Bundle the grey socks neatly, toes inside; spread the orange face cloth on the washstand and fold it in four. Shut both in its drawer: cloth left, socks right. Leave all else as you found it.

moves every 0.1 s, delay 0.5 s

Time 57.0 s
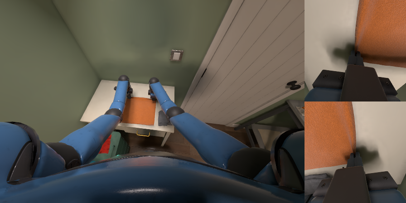C558 R501695375500600500507500600004e530626303 L444696380499600499492499400004e446632302 E501558

R496486464499501500500 L497485464504499500500
R497491462 L497490462505499500500
R497497461 L496496460504500500500
R496502460 L496502460503500500500
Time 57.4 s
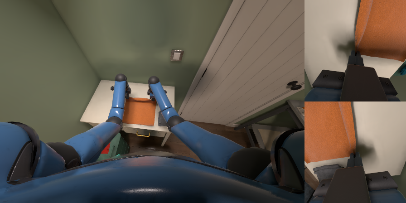C558 R500683364500600501507500600004e532635293 L443683369499600501492501400004e445640292 E501558

R496508460 L497508460500500500500
R497513461498501500500 L497513461496500500500
R497519464496501500500 L497518464494500501500
R497523467494500500500 L497523466493500501500
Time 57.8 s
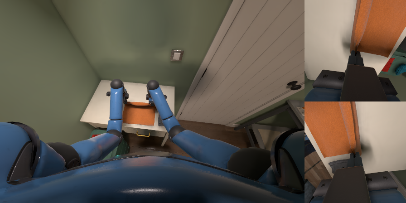C558 R499680349500600500508500600004e535642281 L442680354499600507493507401004e445648274 E501558

R497527470491500501500 L497527469492500501500
R497527473490500501500 L497527472491500501500
R498517483494500501500 L499517482494500500500
hold
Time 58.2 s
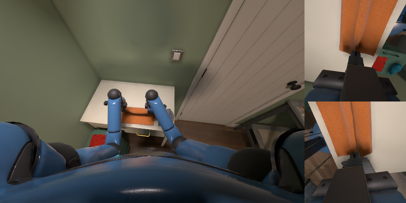C558 R497685333500600498509502600004e538648269 L441685338499600503493503400004e445652260 E501558

R500501499 L500500499499500500500
R501501500499500500500 L500500500
hold
R500500500
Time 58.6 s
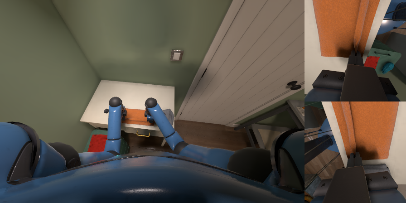C558 R496695322499599487508513599004e541649264 L440695326498600493493492401004e446652252 E501558

R500500499500500500530 L500500500500500500536
hold
hold
hold
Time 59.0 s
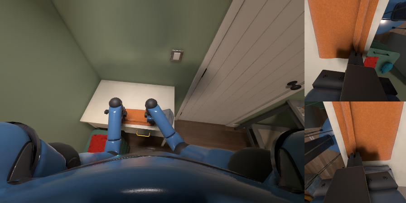C558 R496696322499599486508514599004e541649264 L440695326498600492493492401004e446652252 E501558

hold
hold
R499499499 L500499498
R498496489504500503500 L499497489504500501500
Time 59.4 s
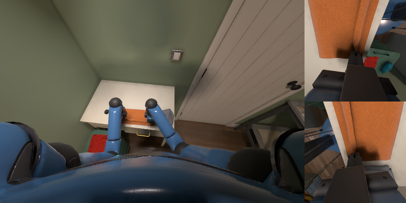C558 R496695322499599486508514599008e541650264 L440695326498600492493492401013e446652252 E501558

R497492479508501506500 L498493479508500501500
R498481477507501506500 L499481478507500500500
R502472483505502504500 L503472484505497500500
R519479498502515502500 L519482496503485499500
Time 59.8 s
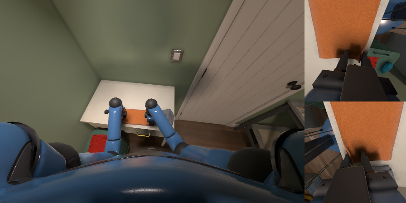C558 R496696321499599486508514599034e541650264 L440695326498600492493492401040e446652252 E501558

R537491512500528500500 L537497506500473497500
R545497517501534500500 L545503511499468497500
R547497517502535500500 L547503511499466498500
R547496516502535499500 L547502509499465500500
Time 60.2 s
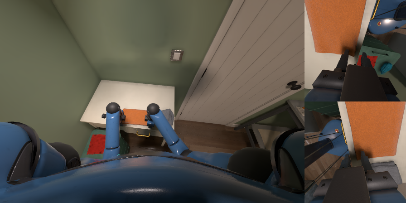C558 R496688314491599496510505599034e547652255 L440688318497600502495502400040e446653241 E501558

R547496515501535499500 L546502508500465500500
R547496515500535498500 L545502509502466500500
R547497516499535498500 L546503510502466501500
R547497517500535498500 L546503510501466502500
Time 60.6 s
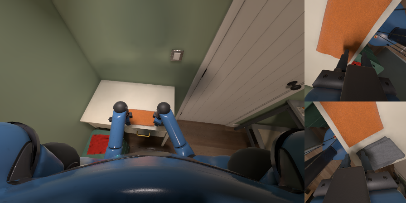C558 R516684320490599504559503581034e552653248 L460688321499600501545501411040e446653244 E501558

R548496517501535498500 L546503510500465503500
R548496516503535498500 L546502509500465504500
R545496514504532499500 L543501508501469505500
R528497508503520499500 L526500505501481503500
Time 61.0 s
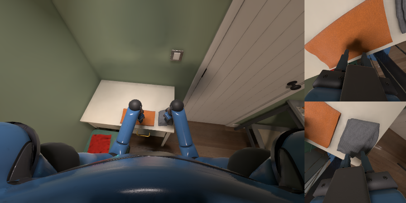C558 R534683326494600507589502545034e553653249 L478689325497600502579504439040e450652254 E501558

R510499503501507499500 L509500501501493500500
hold
hold
hold
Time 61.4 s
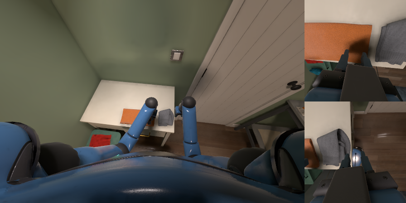C558 R554681333500599513600501496034e554652251 L497690329489599500598511486040e460650265 E501558

R500500500
L501500501
hold
hold
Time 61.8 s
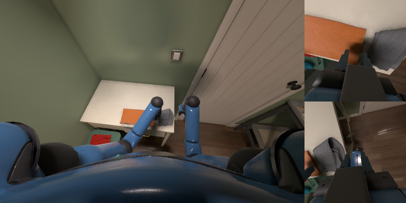C558 R557681334502599513599500489034e555652252 L500690330489599500599511492040e461649266 E501558

hold
L501506501
L502512503
L503515503
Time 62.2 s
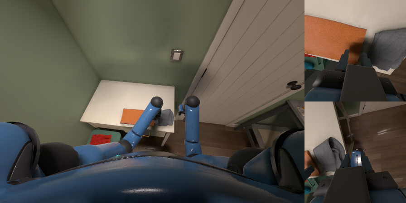C558 R557681334502599513599500489034e554652252 L500690330489599500599511492040e461649266 E501558

L503515503
L503514503500500500500
L502513503
L501508501
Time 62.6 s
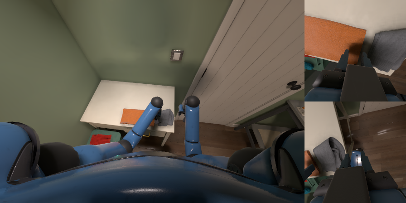C558 R557681334502599513599500490034e554652252 L500693331489599500599511492040e461649266 E501558

hold
hold
hold
L496505501499500500460
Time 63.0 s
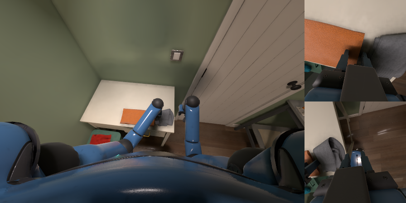C558 R557681334502599514599500490034e554652252 L501699332489599500599511492040e462649268 E501558

L492505501
L488505501
L487505501
hold
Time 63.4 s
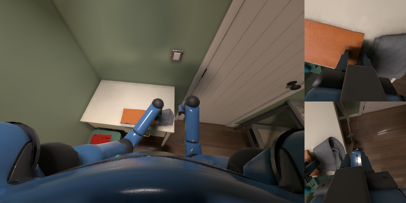C558 R557681334502599513599500490034e554652252 L501699332489599500599511492040e462649268 E501558

hold
hold
hold
hold
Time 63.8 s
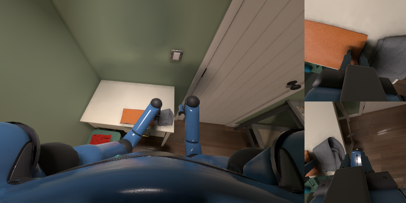C558 R557681334502599514599500490034e554652252 L497698333488599500599511492011e461649267 E501558

hold
L490489501503500497500
L480473502506500496500
L473467502506500496500
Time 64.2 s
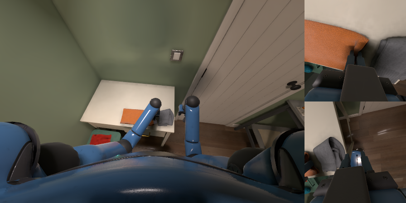C558 R557681334502599514599500490034e554652252 L497698333488599500599512492010e460649267 E501558

L470469502505500497500
L466475503505500498500
L462480503504501498500
L460488504503501498500
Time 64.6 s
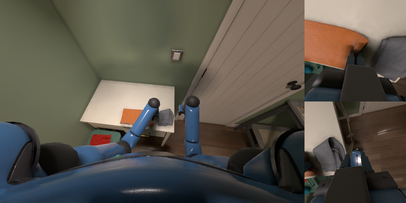C558 R557681334501599513599500490034e554652251 L493693332492600504599509493010e457650263 E501558

L459495504
L458502504499500500500
L458508504496500501500
L460515504495500503500
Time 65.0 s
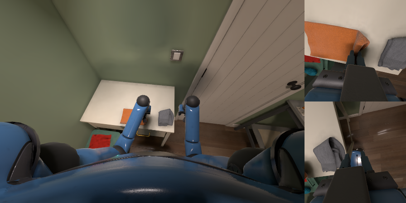C558 R557681334502599513599500490034e554652252 L479682334496599511600505492010e452652258 E501558

L461520504495500505500
L463524504495500508500
L467525503496500509500
L479516501498500506500
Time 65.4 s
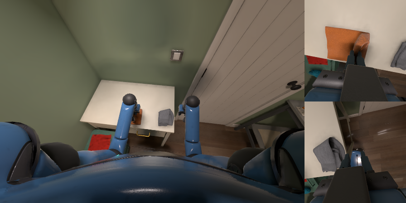C558 R557681334502599513599500490034e554652252 L460682335497599510600503492010e448652256 E501558

L493506500
L499501500500500501500
hold
hold
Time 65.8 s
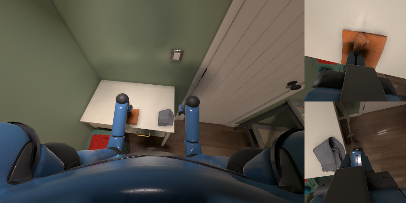C558 R557681334502599513599500490034e554652251 L444692337488599502599512491010e447652258 E501558

L500500500500500500530
hold
hold
hold
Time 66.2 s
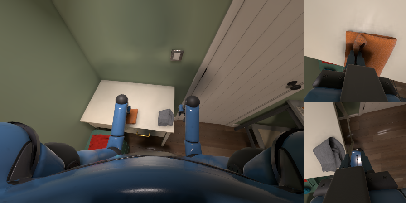C558 R557681334502599513599500490034e554652252 L442693337486599502599515491010e447652258 E501558

hold
hold
L499499500
L491498501
L482497501
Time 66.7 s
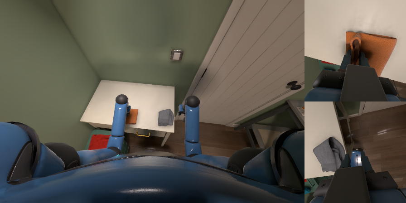C558 R557681334502599513599500490034e554652252 L442694337486599502599515491040e447652258 E501558

L479494501
L481490502499501500500
L485481502
L488475501500502500500
L487483499499514499500
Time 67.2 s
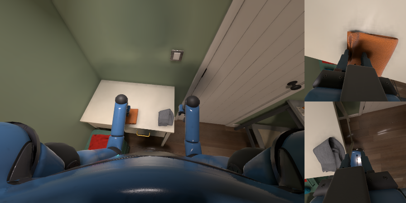C558 R557681334502599513599500490034e554652252 L439693337486599502599514491040e446652258 E501558

L484494496497528497500
L483499495497534496500
L483500496497535496500
L483500496499535497500
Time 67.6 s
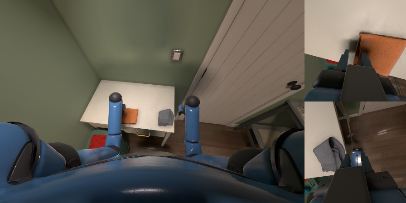C558 R557681334502599513599500490034e554652252 L432687338486599501598514490040e445651261 E501558

L483500496501534498500
L483500495501535499500
L485499495501533500500
L491499497500520500500
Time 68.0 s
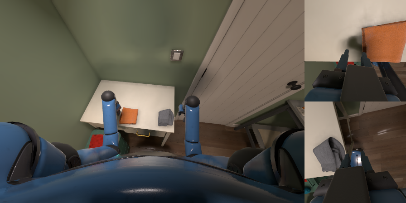C558 R557681334502599513599500490034e554652252 L424684336493600502583507445040e443651260 E501558

hold
hold
L500500500
hold
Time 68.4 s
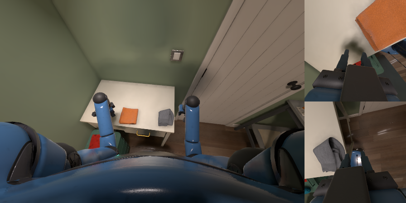C558 R557681334502599513599500490034e554652252 L417684334497600506545507411040e442652258 E501558

hold
hold
L499499499
hold
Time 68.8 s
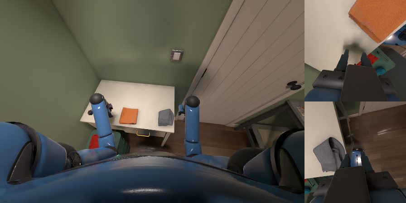C558 R557681334502599513599500490034e554652252 L416684334498600506540506409040e442652259 E501558

hold
hold
B497499501
B487494504
B474488509
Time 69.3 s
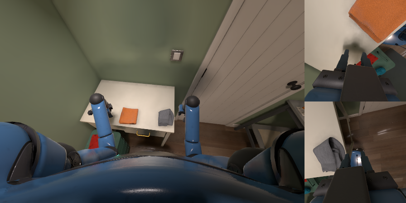C558 R557681334502599513599500490034e554652252 L416684333498600506540506409040e442652259 E501558

B463482513
L503496494 B456479515
B453477516
B454478516
B461481514
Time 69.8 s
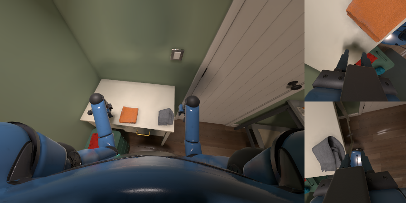C559 R557682333502599513599499490034e554652251 L416684332498600505540506409040e442651258 E501558

B471486511
B482491507
hold
hold
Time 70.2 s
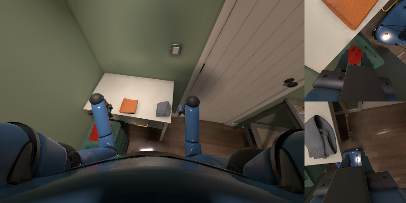C558 R556681334501599514599500490034e553653255 L416683334497600506540507409040e440652263 E501558

hold
hold
hold
hold
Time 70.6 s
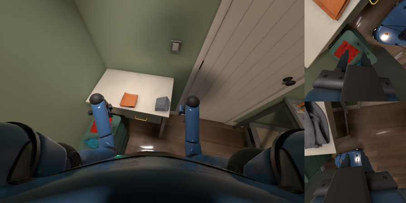C558 R556681334501599514599500490034e554653253 L416683334497600506540507409040e441652260 E501558

R487500506499501500500 L521512497508506502496
R474502515497502501500 L541525497516512505500
R469502518496502501500 L549530496519514506500
R469502517497502501500 L549529496519514505500
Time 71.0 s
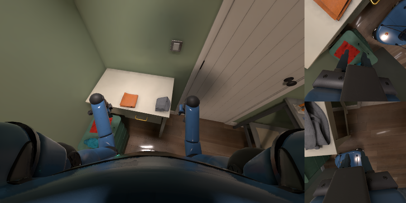C558 R557681334502599513599500490034e554652251 L416684333498600506540506409040e442652258 E501558

R469502516497503501500 L549528495519514505500
R469501516497503501500 L549528495520514505500
R469501517497502501500 L550528495520514505500
R469502517497502501500 L550528495520515504500
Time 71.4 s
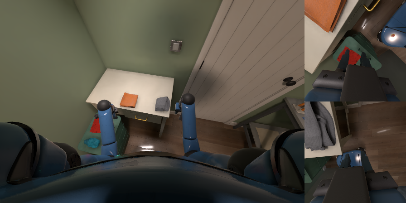C558 R546682340501600509599500487034e553652258 L432694332493596528524529407036e447653241 E501558

R469502517497502501500 L550527495520515504500
R471501516497502501500 L548525495518514504500
R482500510 L531515496511509502500
L512505498504504500500
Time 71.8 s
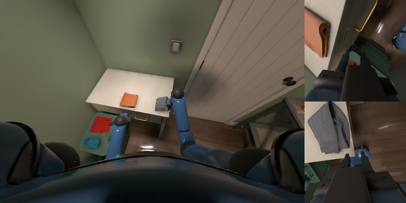C558 R534683346501600505599500483034e549649269 L451705331493585552505552415036e442650222 E501558

R500500500500500501500
hold
hold
hold
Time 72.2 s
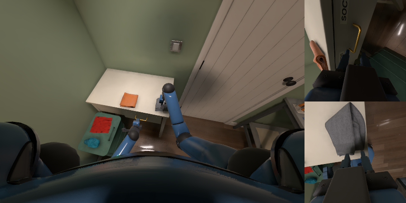C558 R523683352500600500598500481034e544646277 L469714330499571571487570430036e433649221 E501558

L500500500
hold
R500500501 L500500501
hold
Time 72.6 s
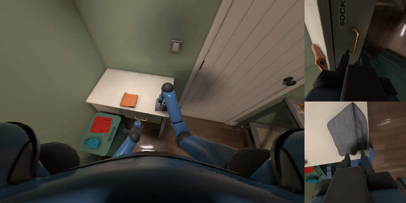C558 R522683352500600500598501481034e544646278 L470715330500570571486571431036e433649221 E501558

hold
R500499500
hold
L500504504
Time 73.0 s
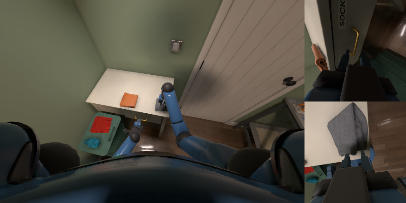C558 R522684352500600500598501481034e544646278 L470715330500570571486571431036e433649221 E501558

L500511511
L500516516
L500517518
L500517517500500501500
L500517517
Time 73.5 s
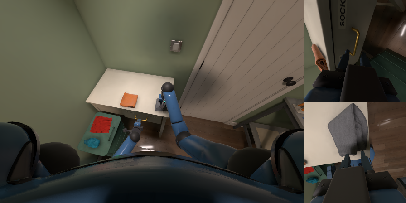C558 R522683352500600500598501481034e544646278 L470716331500570571486571431036e434649222 E501558

L500513513
hold
hold
L500500499
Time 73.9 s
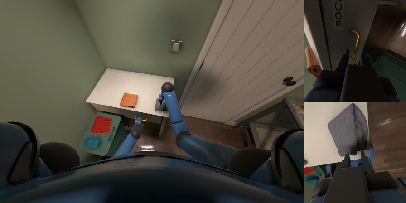C558 R522683352500600500598501481034e544646278 L470723338500570571486571431036e439651229 E501558

hold
L500500500500500500464
hold
hold
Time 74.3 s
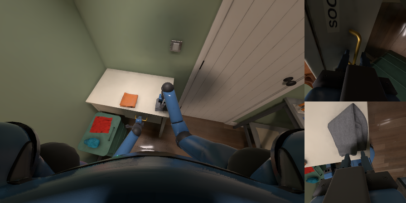C558 R522683352500600500598501481034e544646278 L470726341500570571486571431036e441652233 E501558

hold
hold
hold
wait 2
L499500495500501500500
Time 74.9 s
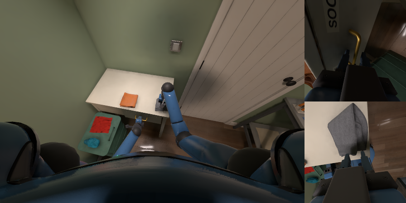C558 R522683352500600500598501481034e544646278 L470726341500570571486571431027e441652233 E501558

L497500486499502500500
L495501475497502499500
L493501465495503499500
L492502457493503499500
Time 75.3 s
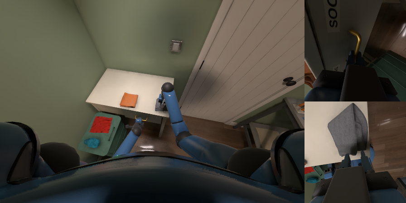C558 R522683352500600500598501481034e544646278 L470726341500570571487571431010e441652233 E501558

L491502452491503499500
L490502450490503499500
L490502449489503499500
L490502449489503499500
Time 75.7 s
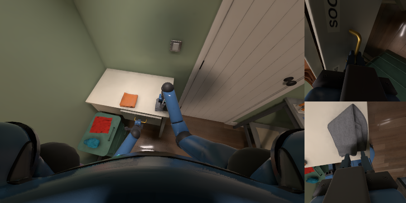C558 R522684352499600500598501481034e544646277 L467726330501573568486567427010e437650225 E501558

L489502449489503499500
L490502450490503499500
L490502454491503499500
L491502460491502499500
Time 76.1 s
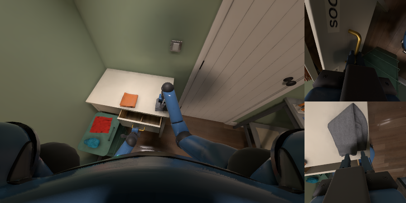C558 R522683352500600500598501481034e544646278 L464727312504581559485558420010e431645212 E501558

L493502466492502500500
L495502476
L497502488497501500500
hold
